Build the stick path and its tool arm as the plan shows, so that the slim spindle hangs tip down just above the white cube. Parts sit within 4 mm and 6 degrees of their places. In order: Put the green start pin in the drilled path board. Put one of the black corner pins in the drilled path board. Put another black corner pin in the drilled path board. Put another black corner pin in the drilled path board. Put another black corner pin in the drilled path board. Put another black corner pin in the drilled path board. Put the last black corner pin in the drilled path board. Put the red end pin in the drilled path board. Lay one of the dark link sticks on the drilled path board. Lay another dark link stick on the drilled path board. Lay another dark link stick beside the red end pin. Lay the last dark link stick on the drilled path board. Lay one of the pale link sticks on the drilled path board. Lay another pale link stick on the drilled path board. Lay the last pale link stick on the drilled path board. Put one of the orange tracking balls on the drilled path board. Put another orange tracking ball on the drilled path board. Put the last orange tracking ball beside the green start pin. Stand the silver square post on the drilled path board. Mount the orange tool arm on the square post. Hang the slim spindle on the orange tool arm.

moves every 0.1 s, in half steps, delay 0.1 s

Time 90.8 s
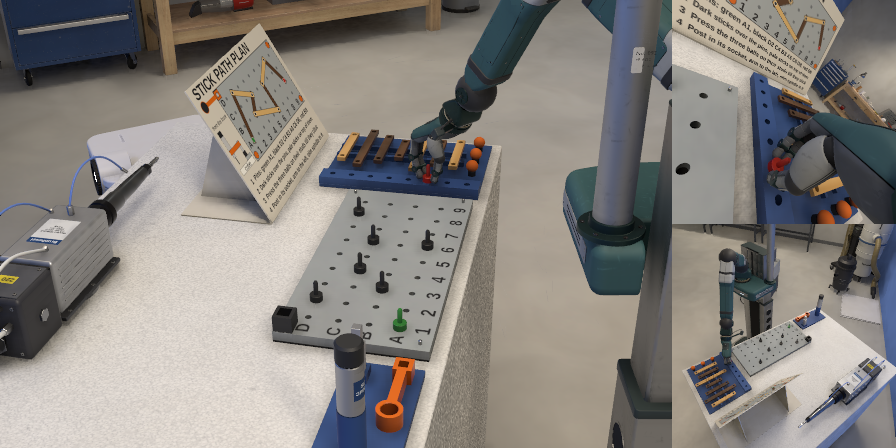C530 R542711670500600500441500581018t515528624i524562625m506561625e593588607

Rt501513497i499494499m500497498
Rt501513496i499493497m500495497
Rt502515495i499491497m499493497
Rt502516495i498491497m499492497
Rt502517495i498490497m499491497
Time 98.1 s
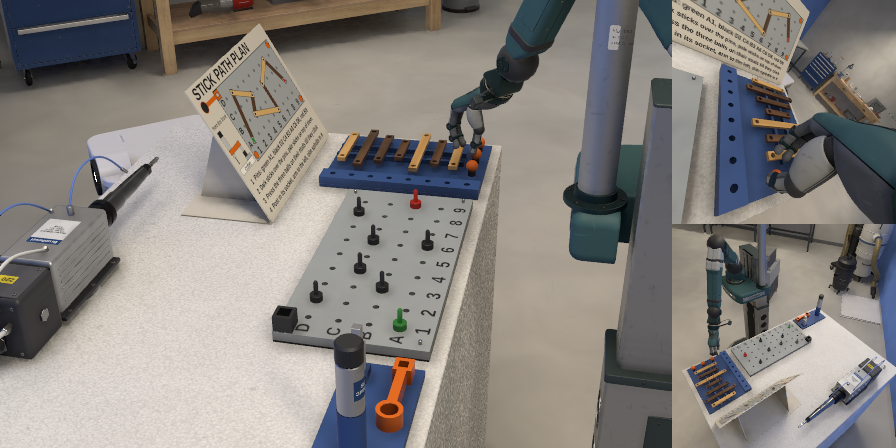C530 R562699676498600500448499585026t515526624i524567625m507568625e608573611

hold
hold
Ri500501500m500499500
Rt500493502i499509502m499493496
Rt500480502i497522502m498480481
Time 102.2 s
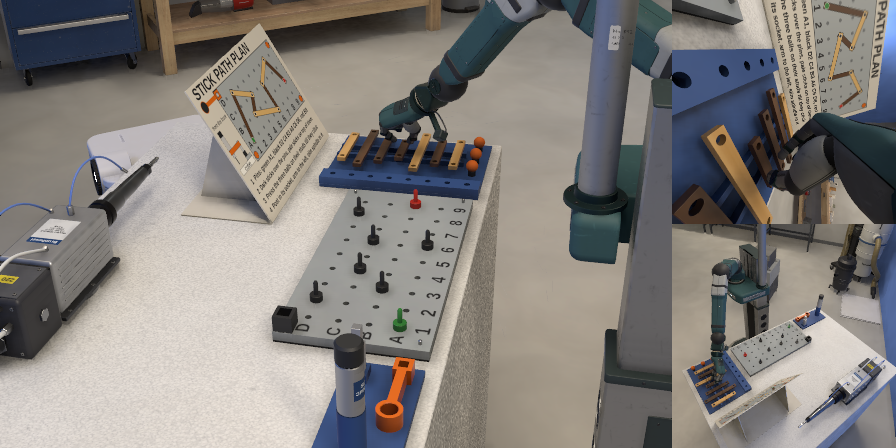C530 R531709707515581557403500525010t515529624i515565625m506544574e591603623

R501524501i501501500
R501516499
R499508499
Ri499500500
R500500500
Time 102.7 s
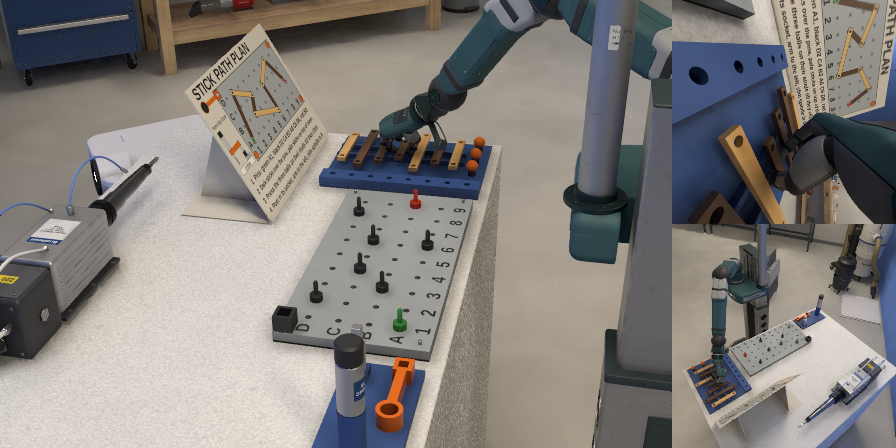C530 R531714707515582556403500525011t515529624i516565625m506544574e591607624

Rt500505500i499497500
Ri500496500
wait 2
Rt500503499i500497499
Rt501507498i501493498m500500497
Rt501510497i502490497
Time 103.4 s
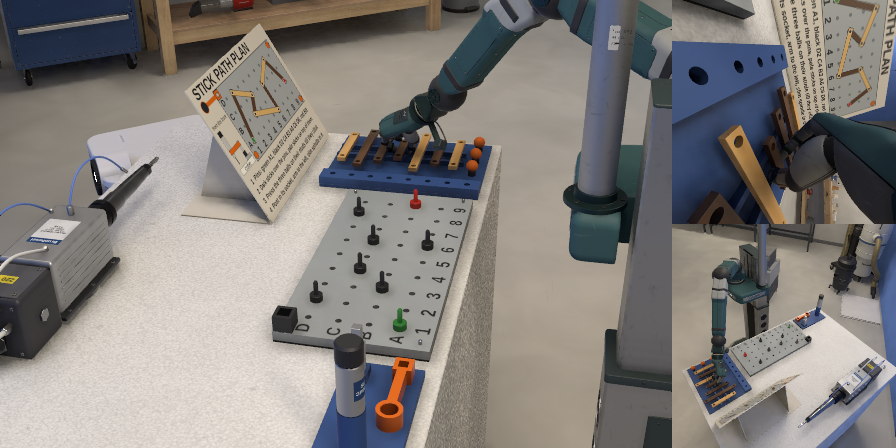C530 R531714707515582556403500525006t515532624i515563625m506544574e591607624

Rm501500497
Rm501500497
Rm500500497
Rm500500497
R500496500m500500497
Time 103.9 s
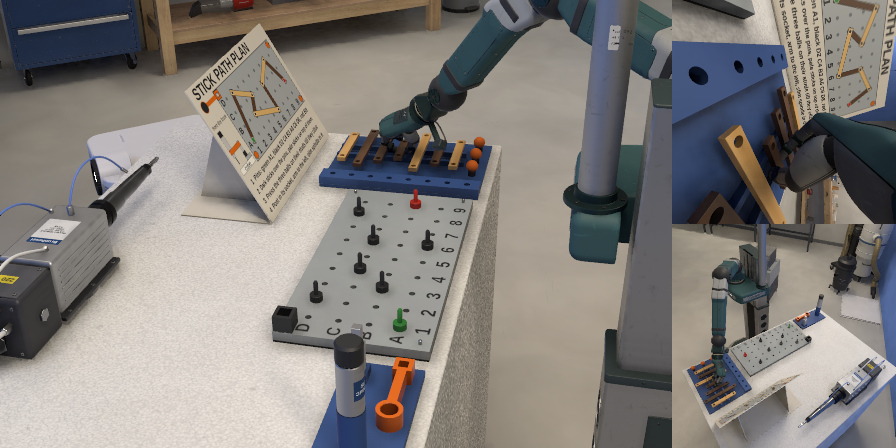C530 R531714707515582556403500525004t516533624i516562625m507544569e591607624

R501478499
R500454494m500500497
R496436469500496500500
R492432441500492500500m500500497
R488446416500490500500
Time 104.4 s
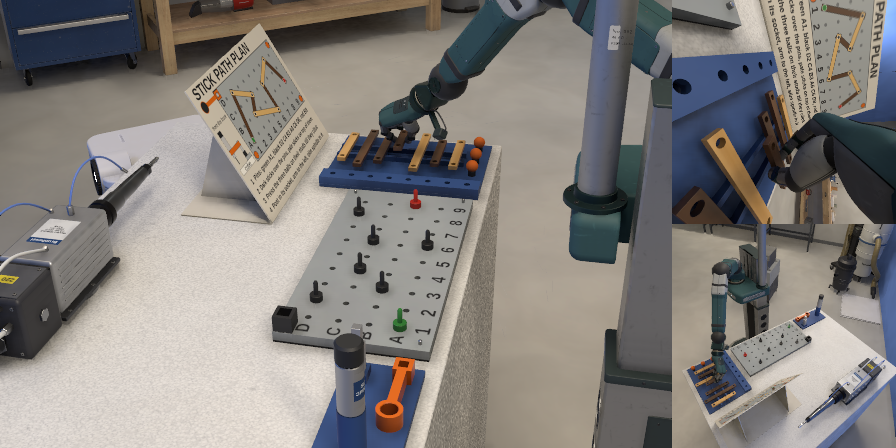C530 R531706705514582556403500524004t516533624i516562625m507544565e592600621

R486466397500488500500
R484484387500486500500
R484494385500484500500
R482498383499484499500
R482500383499482499500
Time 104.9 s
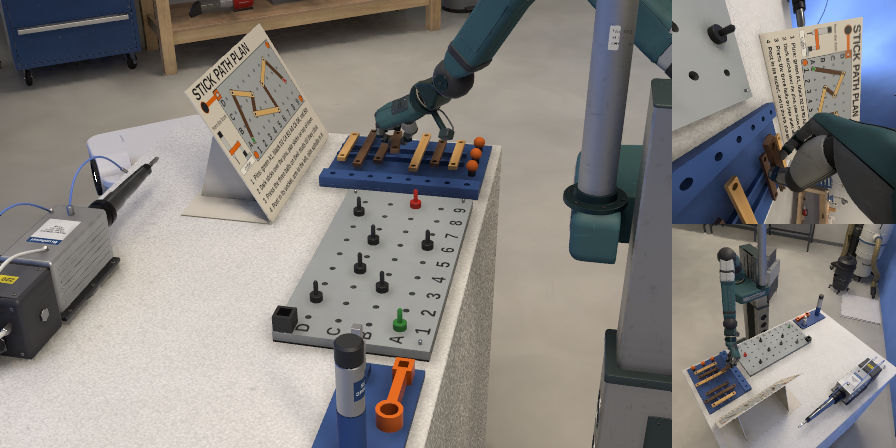C530 R527697679507581558401499513004t516533624i516562625m507544563e591584609

R481500385499482499500
R482502383499482501500
R482502383499482501500
R482500383499480499500
R481500382499478499500
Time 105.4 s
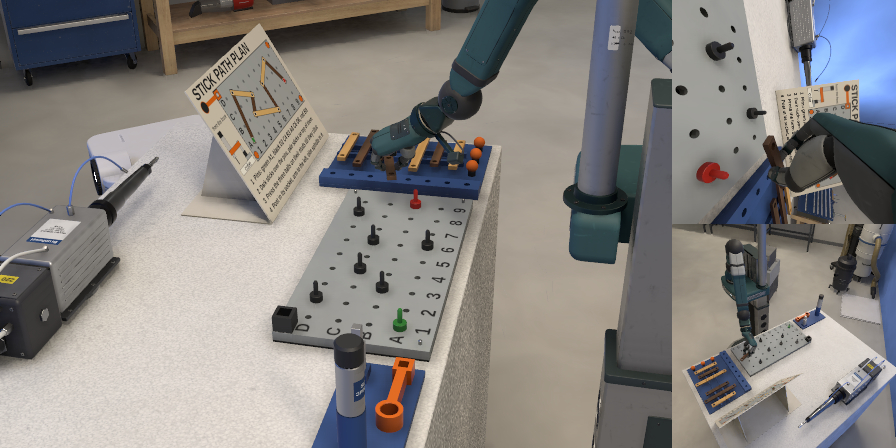C530 R522697649497581558400499497004t516533624i516562625m507544563e589576597

R481500382500478500500
R482500383499478501500
R482500383499478501500
R481500382499476499500
R481500382499476499500
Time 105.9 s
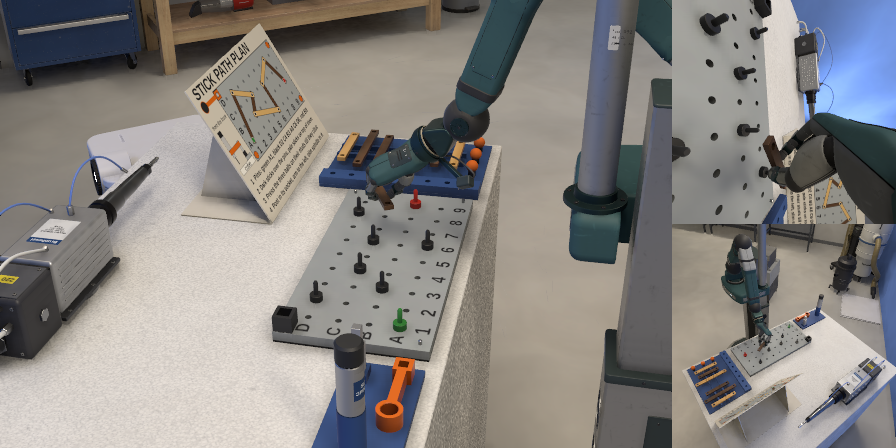C530 R517697619486581556403499477004t516533624i516562625m507544563e586572584

R481500382500476500500
R482500383499476501500
R484502390500476500500
R486504403500478500500
R489510430500486500500
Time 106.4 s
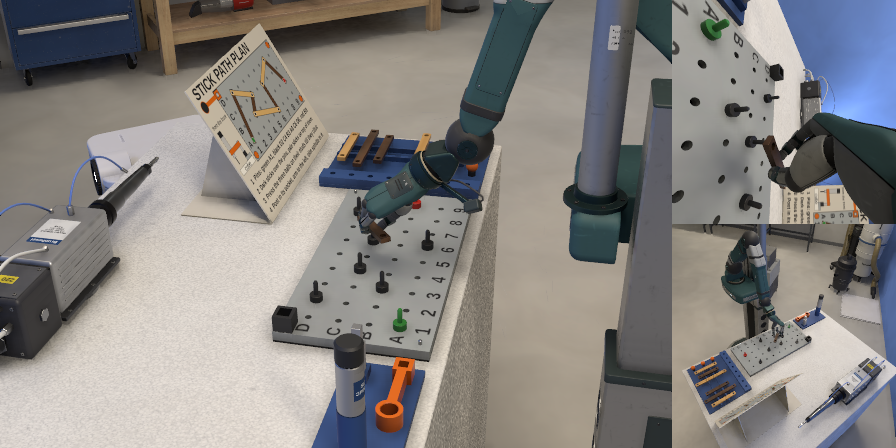C530 R513697590474582552410500456004t516533624i516562625m507544563e584571572

R492518455497492500500
R495520476t502509497m500501499
R498518490500498500500
R500510497
R501506499
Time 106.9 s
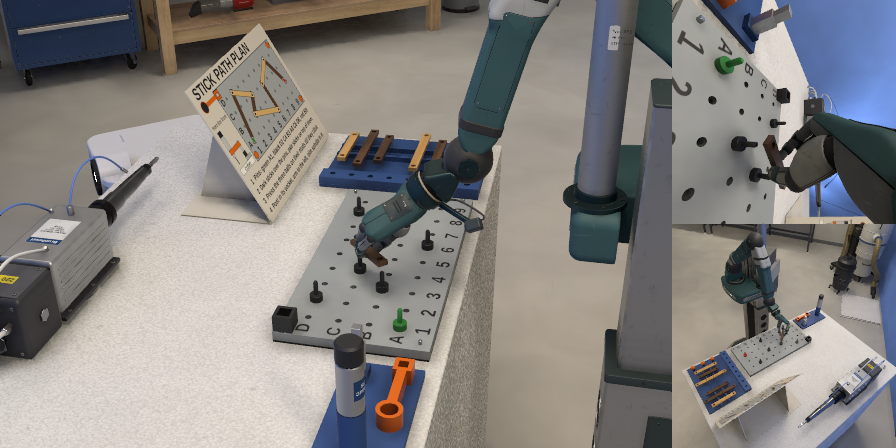C530 R511701580470582549414499449004t516534624i516562625m507545562e580574567

R501504499
hold
hold
R500498500
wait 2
R501500499501498501500
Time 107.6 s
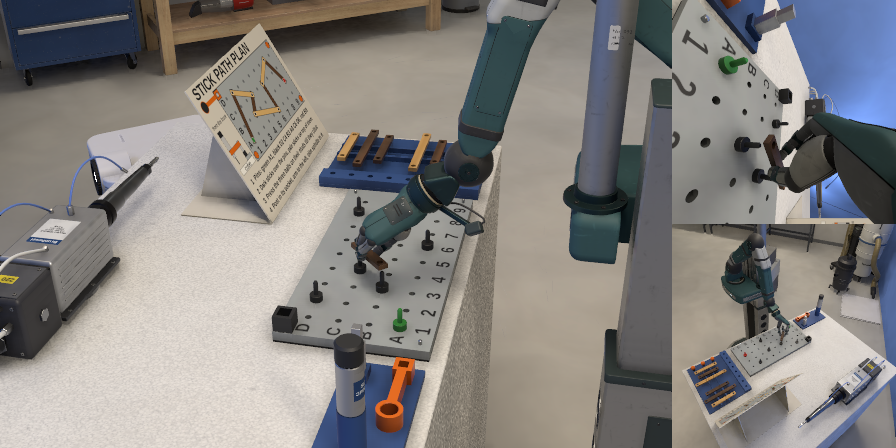C530 R511702579470582549414499449005t516534624i516562625m507545562e580574567

R503502500503498500500
R503504500503496500500
R503504500504496501500
R503506500
R501508501
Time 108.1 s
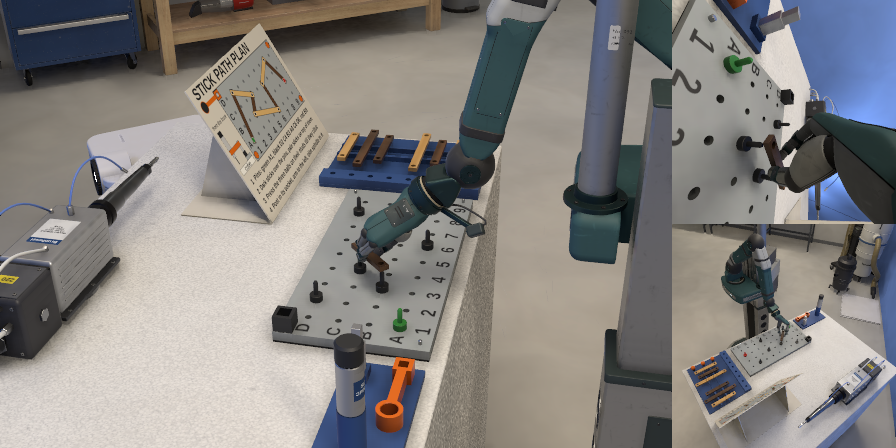C530 R511703579469580551415500447005t516534624i516562625m507545562e579575567

R500508500
R500508500
R501508499
R500508500
R500508500
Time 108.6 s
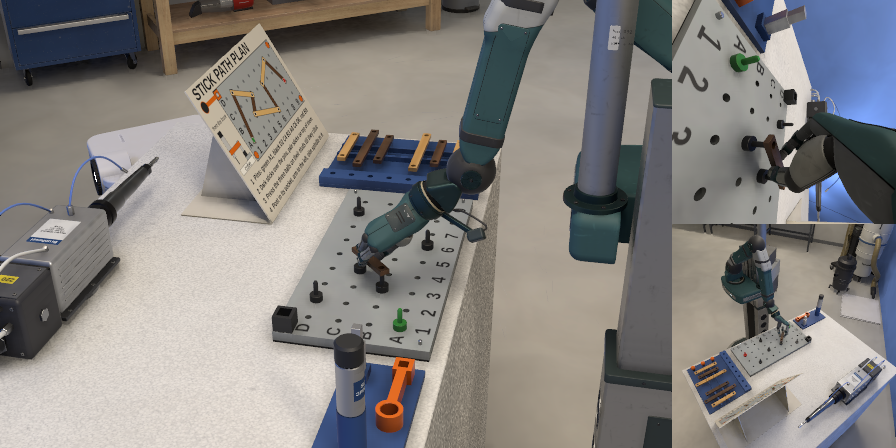C530 R511705579468580551415500447005t516534624i516562625m507545562e578576567

R501508501
hold
hold
hold
R500508500
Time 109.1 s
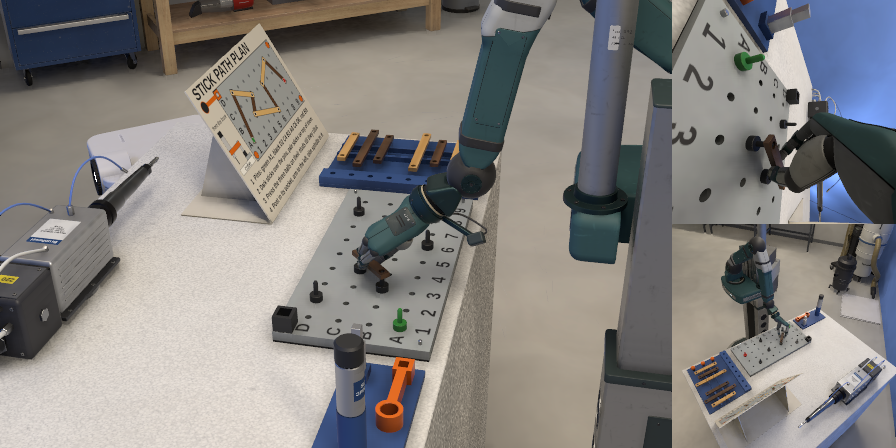C530 R511706579468580551415500447005t517534624i516562625m507545562e577578568

R500518500
R500520500
R500518500t500506499i500493498
R501512499t500502499i500498499
Rt500499500i500501500
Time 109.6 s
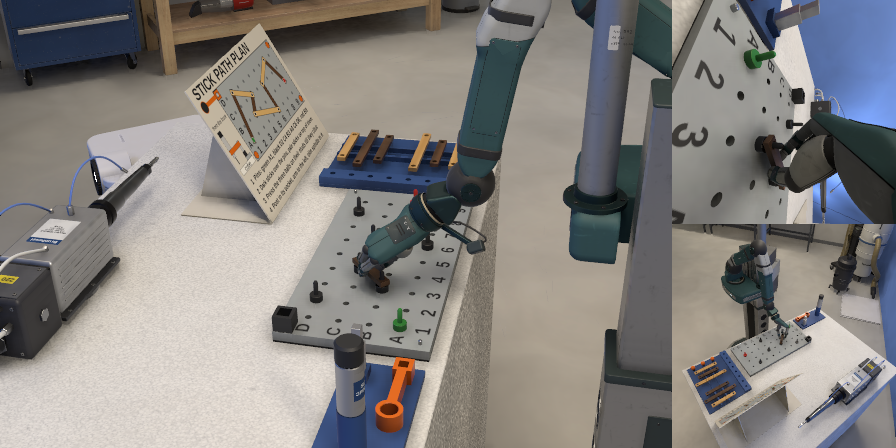C530 R511710579469580551415500447005t516533624i516562625m507545562e574581568

Rt500497500i500503500
Rt500496500i500504500
Rt500497500
Rt500497500m500499504
Rm500499506
